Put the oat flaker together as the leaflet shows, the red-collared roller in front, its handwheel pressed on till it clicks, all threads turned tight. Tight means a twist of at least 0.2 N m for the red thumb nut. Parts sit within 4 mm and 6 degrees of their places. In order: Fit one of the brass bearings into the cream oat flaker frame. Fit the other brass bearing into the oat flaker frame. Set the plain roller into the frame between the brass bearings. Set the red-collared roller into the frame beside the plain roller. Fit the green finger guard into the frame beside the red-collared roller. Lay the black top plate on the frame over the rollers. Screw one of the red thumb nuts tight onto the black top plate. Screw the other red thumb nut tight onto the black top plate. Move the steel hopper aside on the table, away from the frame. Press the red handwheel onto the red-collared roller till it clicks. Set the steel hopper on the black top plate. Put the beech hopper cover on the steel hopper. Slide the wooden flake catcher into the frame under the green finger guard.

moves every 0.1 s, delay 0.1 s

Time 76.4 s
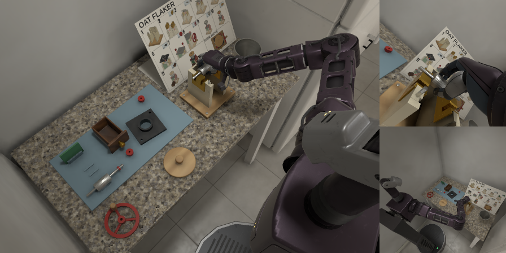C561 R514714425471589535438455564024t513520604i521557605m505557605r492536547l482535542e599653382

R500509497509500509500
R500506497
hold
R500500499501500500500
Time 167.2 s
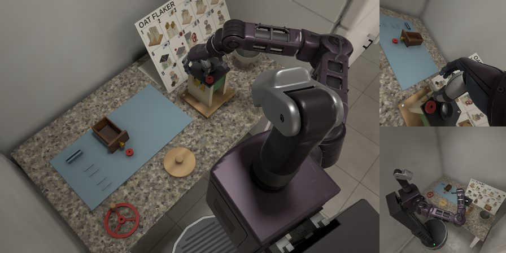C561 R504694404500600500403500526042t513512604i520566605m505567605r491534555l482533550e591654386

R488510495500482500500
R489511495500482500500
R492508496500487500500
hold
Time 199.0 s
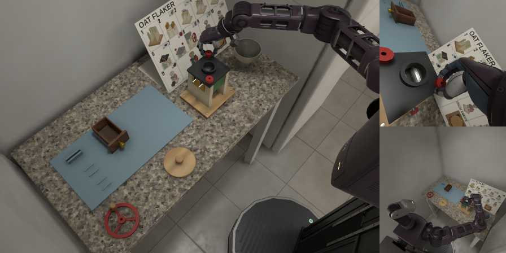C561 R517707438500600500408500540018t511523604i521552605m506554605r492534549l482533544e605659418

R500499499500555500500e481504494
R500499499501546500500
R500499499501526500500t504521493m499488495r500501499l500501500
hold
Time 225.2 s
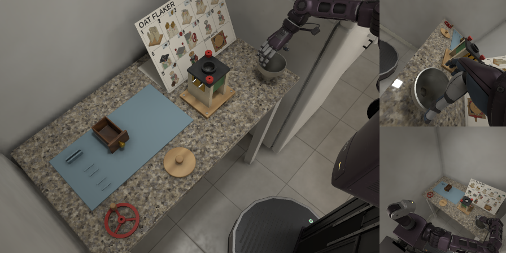C561 R582720444500600499418500442081t513481599i520597601m505598601r489554590l477569588e644653418

Rt500506503l503479466
Rt498502501
Rr500499495l501500495
R496497494500502500500t499505501i500492501m500495500r500500496
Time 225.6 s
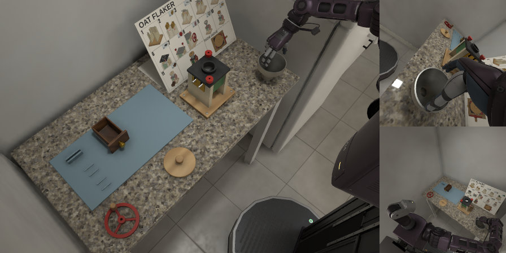C561 R582720444500600499418500442081t513489603i520589604m505590605r492534559l482533551e644653418

R486490482501508499500
R476484470501514498500t500512501i500485501m500488500
R471481463501518498500t500513500i500494500m500488500
R471482462500518498500t500512500i500488500m500488500
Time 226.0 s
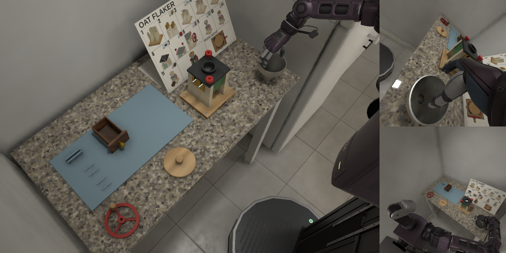C561 R575716436502600500411502454068t513498605i520577605m505580605r492534556l482533550e647649417

R470482462500518498500t500511500i500488500m500488500
R470484463500518498500i500493500m500489500
R469485462500518498500t500506500i500495500m500495500e488501504
R470490463499518497500t500504500m500496500
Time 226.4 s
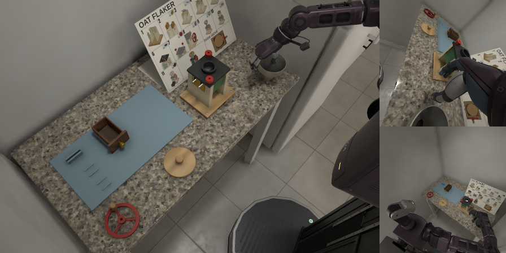C561 R563709421505600500403505478042t513511605i520566605m505566605r492534556l482533550e645649418

R471497464499518497500t499500500i500499500m500499500
R475503468500516498500t500509499i499495500m500494499r500500499l500500499
R485503481500510499500t500501500i500499500m500499500r500500499
R495501493500504500500t500501500r499500500
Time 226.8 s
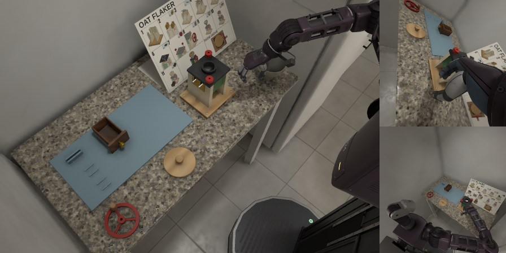C561 R552708408508600498400508500033t513516604i520562605m505562605r492534555l482533550e636654420

Rm500502500r500500501
Ri500501500l500500501
hold
hold
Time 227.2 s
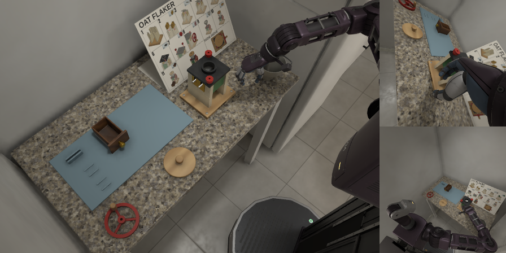C561 R552709407508600498400508502035t512515604i520563605m505563605r492534556l482533550e636654420

B502502505
B505508516
B508516532
B511524547
B515530559
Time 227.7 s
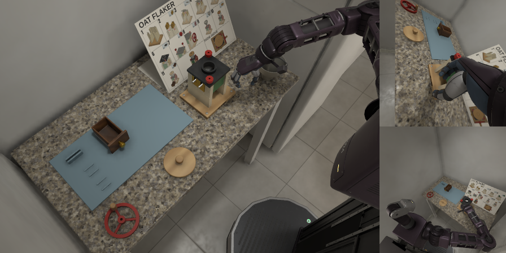C561 R542709401508600498400508496036t512515604i520563605m505563605r492534556l482533550e621654418

B517534568
B518537574
B518538576
B518538575
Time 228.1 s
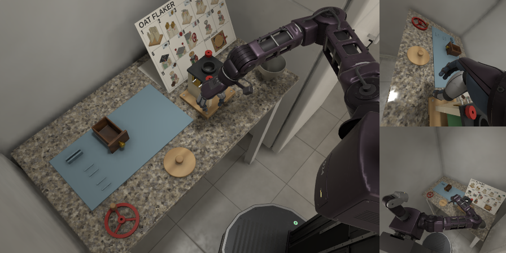C561 R510709375509600500403508476036t512515604i520563605m505563605r492534556l482533550e584654406

B517536572
B515532564
B513527553
B510520539
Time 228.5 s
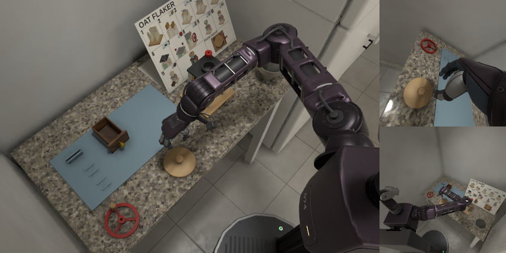C561 R485709343509600502410509457036t512515604i520563605m505564605r492534556l482533550e553654390

B506512525
B502505511
hold
hold
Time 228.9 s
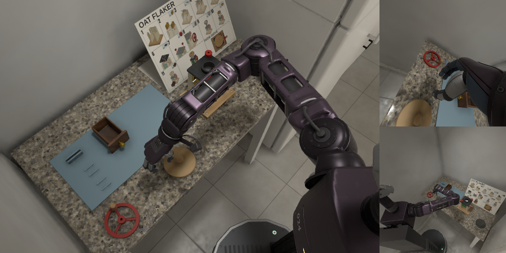C561 R478709332509600502413509452036t512515604i520563605m505564605r492534556l482533550e546654385

hold
hold
hold
hold
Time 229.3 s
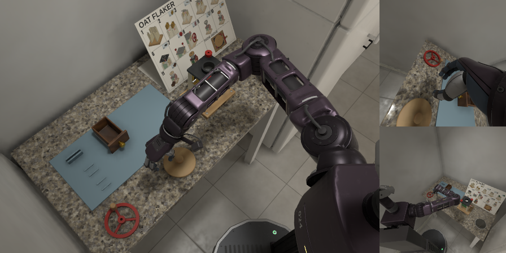C561 R479709332509600502413508452036t512515604i520563605m505564605r492534556l482533550e546654385

hold
R498501497500501500500
R487507486501504500500
R474514474501508499500
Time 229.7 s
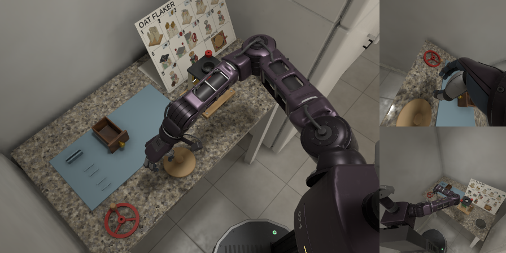C561 R478709332508600502412508453036t512515604i520563605m505564605r492534556l482533550e544656384

R466518467501511499500
R465519466501512499500
R466520467501511499500
R467520468501511499500
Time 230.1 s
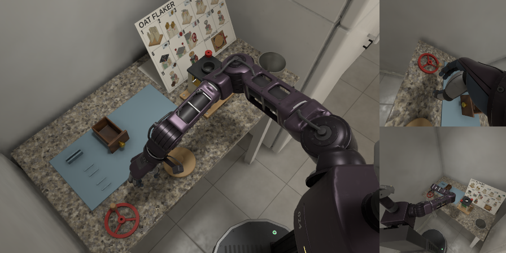C561 R464717319511599502406511467036t512515604i520563605m505564605r492534556l482533550e527666372

R468521468502511499500
R469523469502511500500
R470527470501511500500
R473529474501511500500
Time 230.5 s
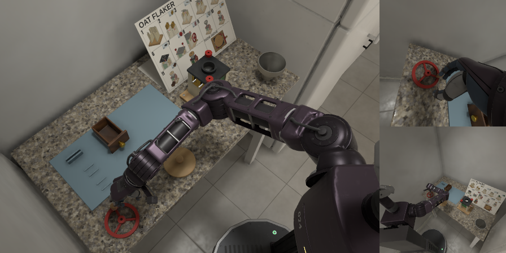C561 R451726307513599502403513481036t512515604i520563605m505564605r492534556l482533550e515674355

R483523483501508500500
R493514492501505500500
R499506498
hold
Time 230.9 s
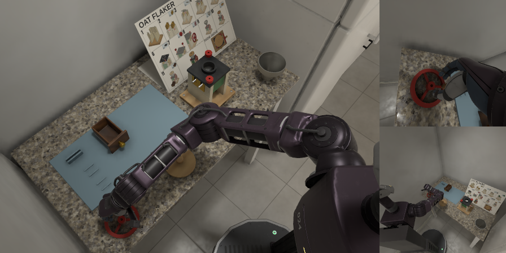C561 R444734301514599501401514492036t512515604i520563605m505564605r492534556l482533550e511678347

hold
hold
R501511499
R501522499e501506495
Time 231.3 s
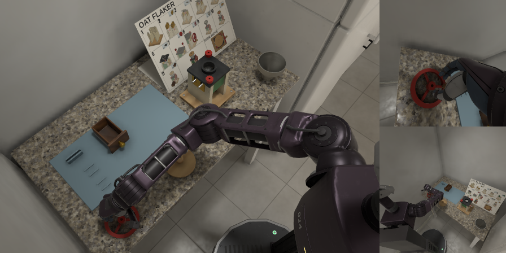C561 R444734301514599501401514492036t512515604i520563605m505564605r492534556l482533550e512679347

R501527499
R501524499
R501517500
R501509500
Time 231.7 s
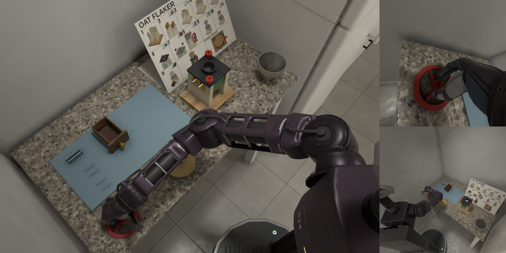C561 R444745301514599501401514492036t512515604i520563605m505564605r492534556l482533550e512682344

R501504499r500500499
R501502499
hold
Rt500505500i500495500m500495500
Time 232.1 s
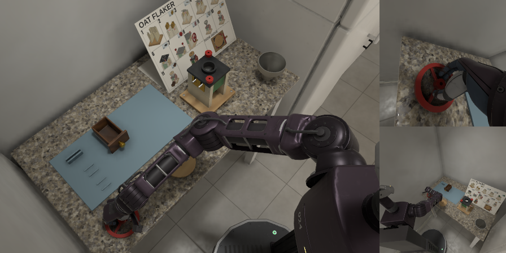C561 R444746301514599501401514492036t512515604i520563605m505564605r492534555l482533550e512682343

hold
Rt500505500i500495500m500495500
Rt500504500i500495500m500495500
Rt500504500i500495500m500495500
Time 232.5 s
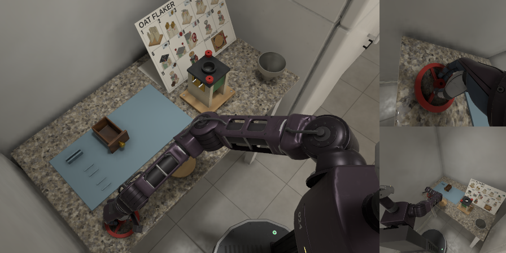C561 R444746301513599502401514492024t513521605i520557605m505557605r492534555l482533550e512682343

Rt500504500i500495500m500495500
Rt500499500i500495500m500495500
Rt500501500i500498500m500499500
Rt501509498i499496499m500497499l500500499
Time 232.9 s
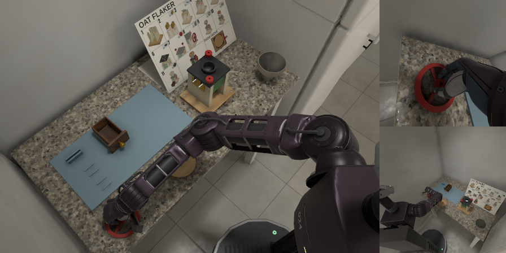C561 R444746301513599502401513492020t512521605i520553606m505554606r492534555l482533550e512682343

Rt502518495i499494498m500494497r500500498l500500498
Rt502523492i499491497m500491496l501500498
Rr500500497l501500498
Ri498489497m499490496l501500498
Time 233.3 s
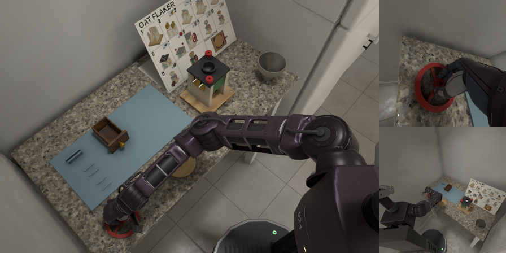C561 R444747301513599501401514492017t513524604i521552605m506553605r492534553l482533548e512682343

Rr500500498
Rr500500498l500500498
R501500499
R501495499i498490496r500500498l500500498
R501488499
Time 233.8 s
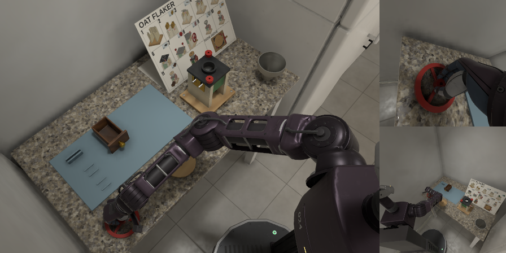C561 R444746301514599501401514492016t512524604i520552606m505553605r492534550l482533546e512682344

R501475500r500501498l500501498
R501467499
R501472499
R501485499
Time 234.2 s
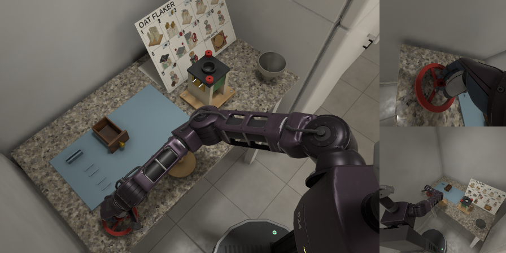C561 R444736301514599501401514492016t512525604i520553606m504554605r492534548l482534544e512678347

Rt502520493m500489495r499501499l500501499
R500497499
hold
hold
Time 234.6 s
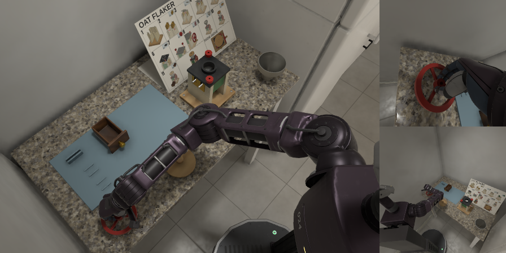C561 R444734301514599501401514492016t512525604i520553606m504554605r491535547l482535543e511678347

R508485507494504498500
R514470515488509495500
R518462520485511494500e515484534
R518462520484511493500
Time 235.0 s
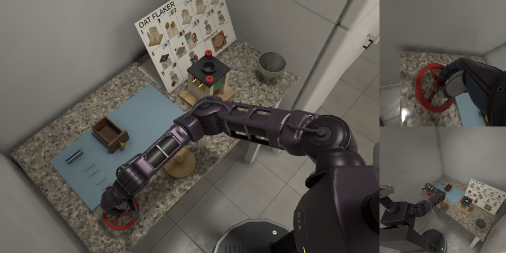C561 R448725306518597486402518499016t512525604i520553606m504554605r491535547l482535543e515674356

R518462519484511493500
R518463519484512493500
R519463520484512493500
R519464520485511493500
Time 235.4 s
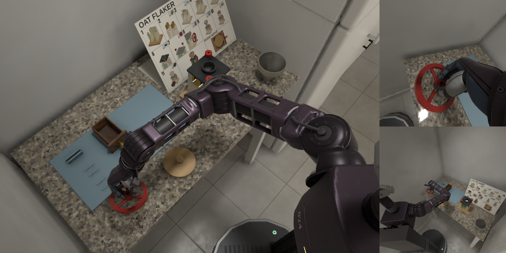C561 R456710313522589461405528510016t512525604i520553606m504554605r491535547l482535543e524669368

R519464520485511493500
R519464519484511493500
R519464519484512493500
R519464520484512493500
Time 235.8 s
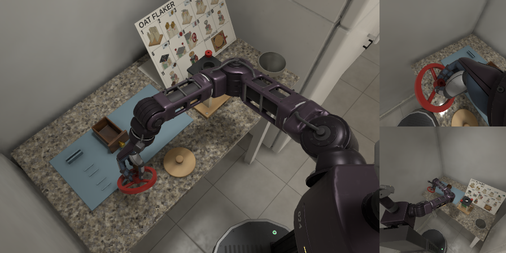C561 R463695321522576439410540517016t512525604i520553606m504554605r491535547l482535543e534662377

R520465520484511493500
R520467520485511493500
R521471521485511493500
R521477520486510494500
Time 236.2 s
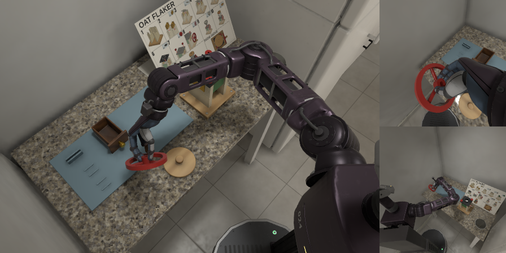C561 R472681329516559421417552521016t512525604i520553606m504554605r491535547l482535543e546655385

R514486513491506497500
R505495504496503499500
R500499499
hold
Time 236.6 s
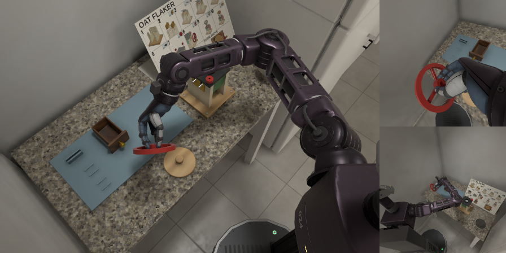C561 R475677332513551415420556522016t512525604i520553606m504554605r491535547l482535543e552651387

Rt501519494i499489496r500501499 B500499499
B499495492
B498488479
B496479464
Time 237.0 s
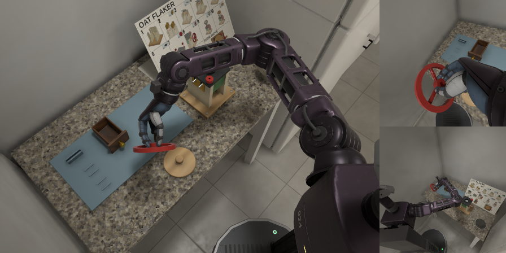C561 R477677336511551415421556524016t511524604i520552605m505554605r491536547l482535543e555651390

B494470449
B491463438
Rt504520493 B490459430
B489457426
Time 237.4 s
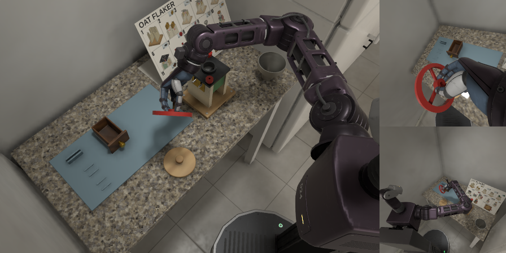C561 R493677369497551414426556536016t511524604i521552605m505554605r491536547l482535543e579651408

B490456424
B490457426
B491460431
B492466441
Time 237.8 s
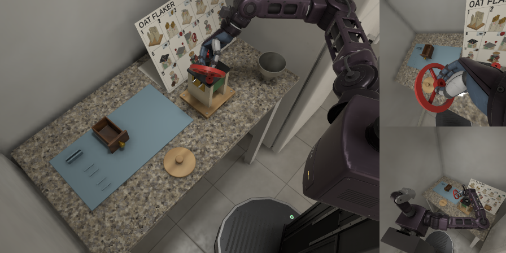C561 R520677404478551417435556551016t511525604i521552605m505554605r491536547l482535543e613651424

B494473452
B495481466
B498490482
hold
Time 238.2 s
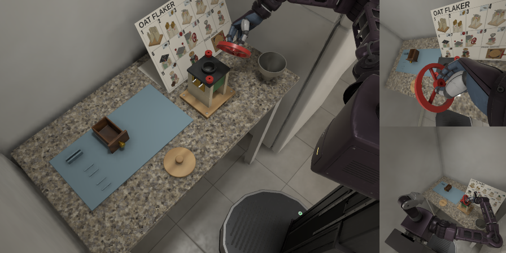C561 R537677418470551420441556558016t511525604i521552605m505554605r491536547l482535543e631651429

hold
hold
hold
Rt505520494i497489496
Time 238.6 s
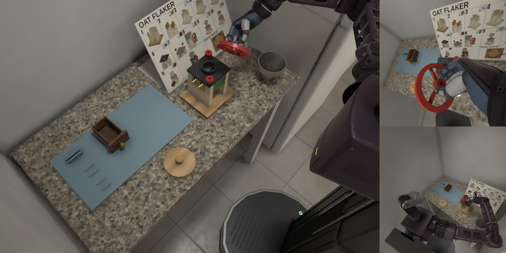C561 R536677418470551420441556558016t511525604i521552605m505554605r491536547l482535543e630651429

hold
hold
hold
R502508512495504501500
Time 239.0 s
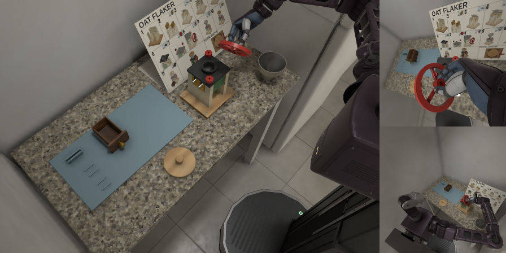C561 R536677418470551420441556558016t514525605i520553605m504553605r491536547l482535543e630651429

R504517526489508501500
R506524531486510501500t501520493
R505527528485510502500
R504530524486510502500
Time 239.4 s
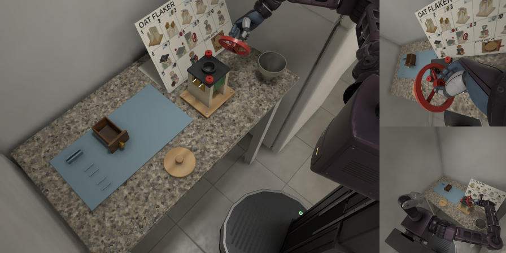C561 R538686430459535416446565554016t513525605i519553605m504553605r491536547l482535543e632653428

R504532521486510501500
R503534517486510501500
R503536514486510502500
R503538511487510502500
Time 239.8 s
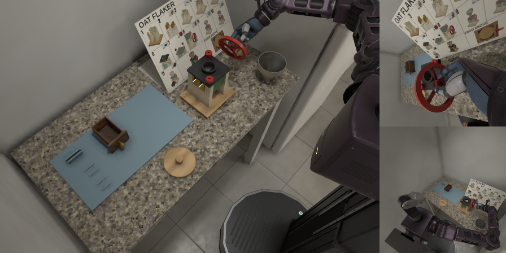C561 R539699438446516417452574546016t513525605i519553605m504553605r491536547l482535543e630660427

R503539508486509501500
R502539505486509501500
R501537502487509501500
R500527500491507501500
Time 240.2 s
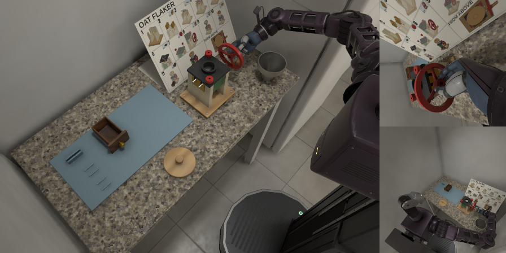C561 R540715441435499424455581537016t513525605i519553605m504553605r491536547l482535543e627672423

R500514499495504500500
R500504498
R500501498
hold
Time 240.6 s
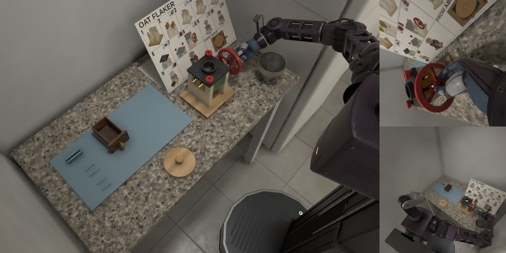C561 R540719441433496426456583535016t513525605i519553605m504553605r491536547l482535543e626675422

hold
R497499497499499499500
R494499495497498497500
R493499494t501519493m501488494
R494499493
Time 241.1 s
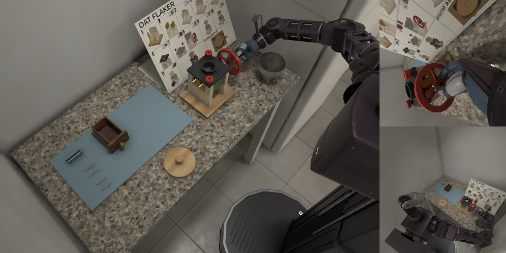C561 R539719440434495425458585532016t513525605i519552605m504553605r491536547l482535543e624675423

R494499493
R495499494t501520493m499489495
hold
R499499497
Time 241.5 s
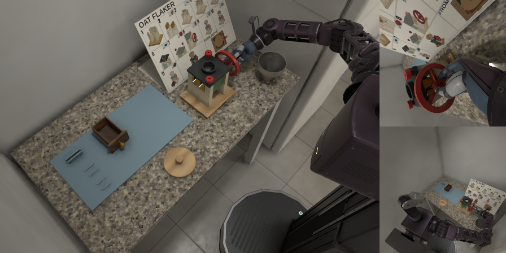C561 R536719438434495425458585532016t511524604i519552605m505553605r491536547l482535543e624675423

hold
hold
R498499497499500500500t504524492i498488496m500487494
R497499496498501499500t504527489i498486495m500485493
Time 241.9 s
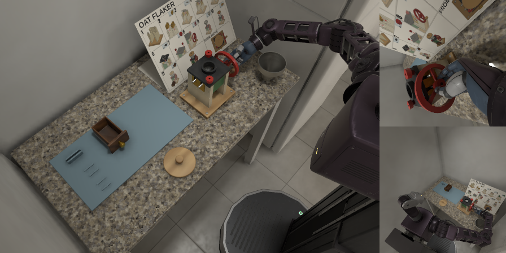C561 R536719438434495425458585532016t511524604i519552605m505553605r491536547l482535543e624675422

R496499495498501499500t505528488i498485494
R496499495498501499500m499484492
R495499494497501499500
R494499493497501499500
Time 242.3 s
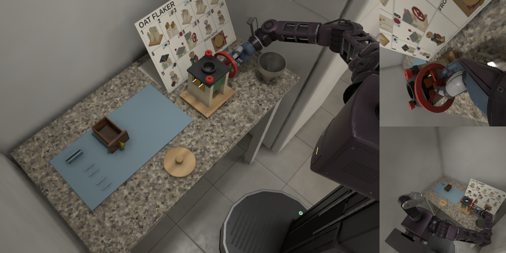C561 R535719437433494426460587529015t511525604i519552605m505554605r491536547l482535543e623676422

hold
hold
R498499496500500500500
R500499499
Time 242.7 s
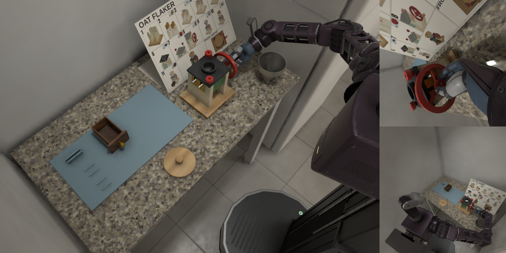C561 R535719437432493427461587528015t510525604i519551605m504553605r491536547l482535543e624676422

R502499501
R504499503
hold
hold
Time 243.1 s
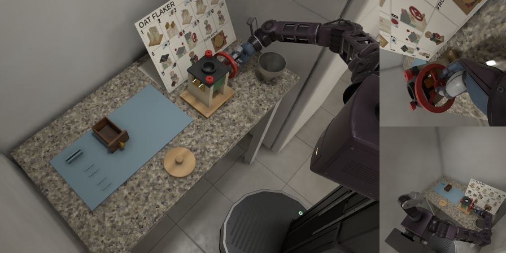C561 R535719437432493427461587528015t511525604i519552605m504553605r491536547l482535543e623676422

R501499500
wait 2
R499499498
R498499497
Re499497502
